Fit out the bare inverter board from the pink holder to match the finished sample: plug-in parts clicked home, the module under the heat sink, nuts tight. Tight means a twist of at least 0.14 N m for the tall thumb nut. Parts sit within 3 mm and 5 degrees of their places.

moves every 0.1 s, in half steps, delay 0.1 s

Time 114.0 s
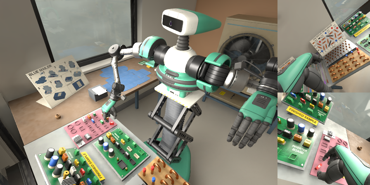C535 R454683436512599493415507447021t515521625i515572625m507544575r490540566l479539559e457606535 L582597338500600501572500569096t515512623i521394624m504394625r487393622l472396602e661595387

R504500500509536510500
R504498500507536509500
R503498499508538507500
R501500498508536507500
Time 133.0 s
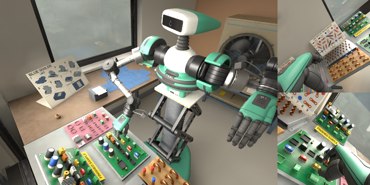C535 R474681401498600499428498431009t515529625i515564625m506543574r490541565l479539559e452616493 L582597338500600501572500569096t515512623i521394624m504394625r487393622l472396602e661595387

R422500582e493466604
R421500579e501466601
R421498579e508464597
R421500579e514464593
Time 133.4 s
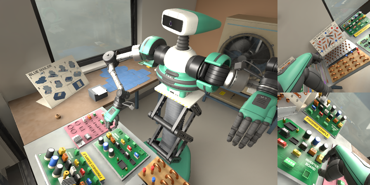C535 R458681417499600500428499430009t515529625i515564625m506543574r490540566l479539559e450609514 L582597338500600501572500569096t515512623i521394624m504394625r487393622l472396602e661595387

R424502578501500498500e520466584
R428504573e522470572
R441512561
R455520545500498500500
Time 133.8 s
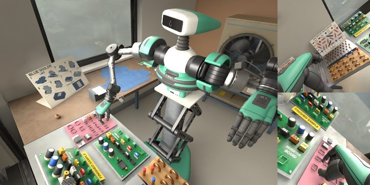C535 R442682435500600500428500430009t515529625i515564625m506543574r490540566l479539559e455602533 L582597338500600501572500569096t515512623i521394624m504394625r487393622l472396602e661596387

R476516525
R490506509
R500500500
hold
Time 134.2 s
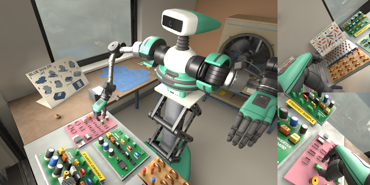C535 R437684440500600500429500429009t515529625i515564625m506543574r490540566l479539559e456601535 L582597338500600501572500569096t515512623i521394624m504394625r487393622l472396602e661596387

hold
R500510500
R500522500500502500500
R500530500
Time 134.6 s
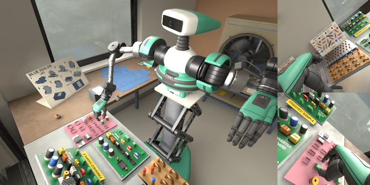C535 R437685439500600500429500429009t515529625i515564625m506543574r490540566l479539559e456601535 L582597338500600501572500569096t515512623i521394624m504394625r487393622l472396602e661596387

R501526498
R500516500
hold
hold
